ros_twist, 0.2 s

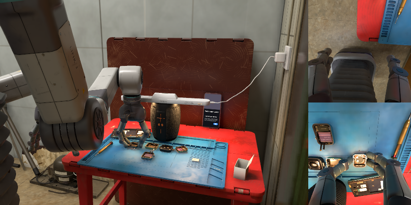R 593 -239 20, 1 0 -100, -4 100 0, 31, tips 0 -25 146, 12 23 147, -12 23 147. L 411 -51 60, -1 0 -100, 0 -100 0, 126, tips 0 75 145, 12 -74 147, -12 -74 147. Camera -197 -550 419, 92 27 -28, 28 -96 0

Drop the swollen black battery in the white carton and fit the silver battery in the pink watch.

right_twist: {linear: {x: 0.000, y: 0.000, z: 0.000}, angular: {x: 0.00, y: 0.00, z: 0.00}}
right_gripper: {position: 0.034}
right_thumb: {thumb_x: 0.000, thumb_y: -0.010, thumb_z: 0.001}
right_index: {index_x: 0.000, index_y: 0.015, index_z: 0.002}
right_middle: {middle_x: 0.000, middle_y: 0.015, middle_z: 0.002}
left_twist: {linear: {x: 0.000, y: 0.000, z: 0.000}, angular: {x: 0.00, y: 0.00, z: 0.00}}
left_gripper: {position: 0.126}
left_thumb: {thumb_x: 0.000, thumb_y: 0.000, thumb_z: 0.000}
left_index: {index_x: 0.000, index_y: 0.000, index_z: 0.000}
left_middle: {middle_x: 0.000, middle_y: 0.000, middle_z: 0.000}
